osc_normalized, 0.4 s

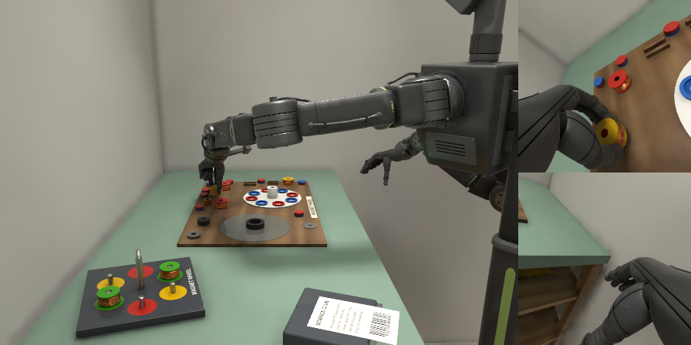R 431 -146 13, 20 29 -93, 98 -5 20, 81, tips 13 -10 103, 18 89 104, 3 90 105, -11 90 102, -24 88 86. L 596 383 42, 0 0 -100, -95 31 0, 28, tips 13 -19 104, 20 -59 105, 5 -61 105, -8 -34 52, -17 -33 47. Base. Camera -411 1044 430, 75 -61 -27, -63 -77 -1

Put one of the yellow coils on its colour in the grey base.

[0.000, 0.000, 0.000, 0.000, 0.000, 0.000, -1.00, 0.000, 0.000, 0.000, 0.000, 0.000, 0.000, 0.000, 0.000, 0.000, 0.000, 0.000, 0.000, 0.000, 0.000, 0.000, -0.285, 0.433, 0.118, 0.001, 0.000, 0.324, 0.68, 0.000, -0.015, -0.011, 0.000, 0.000, 0.000, 0.000, 0.000, 0.000, 0.001, 0.001, -0.016, -0.004, 0.000, -0.016, 0.000, 0.000, 0.000]
